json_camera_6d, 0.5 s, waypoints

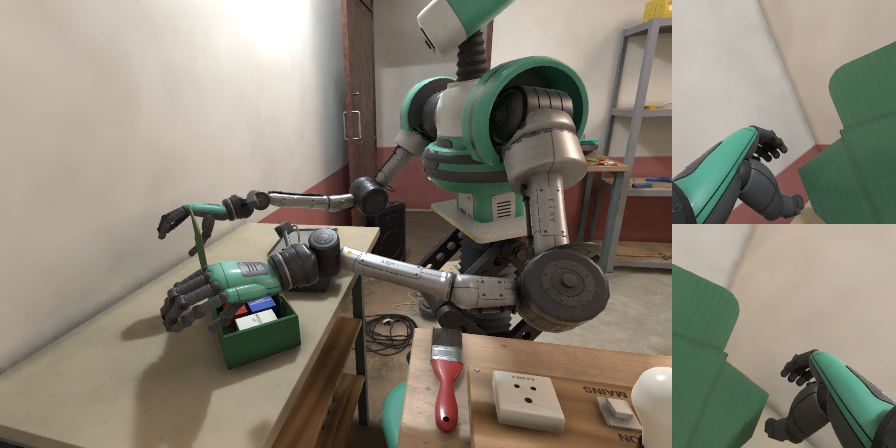R -379 45 874, -50 84 -20, -78 -54 -32, 62, tips 15 8 124, 21 86 125, 4 85 125, -13 87 122, -27 85 110. L -213 142 545, -65 75 10, 60 43 68, 62, tips 15 -8 124, 21 -85 125, 3 -85 125, -12 -86 121, -28 -88 109. Base. Camera 456, -6 -95 -31
{"right": {"position": [-0.379, 0.045, 0.874], "rotation": [0.376, 0.006, -0.927, -0.782, -0.535, -0.320], "gripper": 0.062, "thumb": [0.015, 0.008, 0.124], "index": [0.021, 0.086, 0.125], "middle": [0.004, 0.085, 0.125], "ring": [-0.013, 0.087, 0.122], "little": [-0.027, 0.085, 0.110]}, "left": {"position": [-0.213, 0.142, 0.545], "rotation": [-0.468, -0.497, 0.730, 0.600, 0.428, 0.676], "gripper": 0.062, "thumb": [0.015, -0.008, 0.124], "index": [0.021, -0.085, 0.125], "middle": [0.003, -0.085, 0.125], "ring": [-0.012, -0.086, 0.121], "little": [-0.028, -0.088, 0.109]}, "base": [0.000, 0.000, 0.000]}

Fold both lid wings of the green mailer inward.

{"right": {"position": [-0.355, 0.048, 0.858], "rotation": [0.376, 0.007, -0.927, -0.781, -0.536, -0.321], "gripper": 0.062, "thumb": [0.015, 0.008, 0.124], "index": [0.021, 0.086, 0.126], "middle": [0.004, 0.086, 0.125], "ring": [-0.013, 0.086, 0.122], "little": [-0.028, 0.089, 0.109]}, "left": {"position": [-0.212, 0.134, 0.567], "rotation": [-0.468, -0.497, 0.730, 0.600, 0.427, 0.676], "gripper": 0.062, "thumb": [0.015, -0.008, 0.124], "index": [0.021, -0.085, 0.125], "middle": [0.004, -0.085, 0.125], "ring": [-0.012, -0.086, 0.121], "little": [-0.028, -0.088, 0.109]}, "base": [0.000, 0.000, 0.000]}
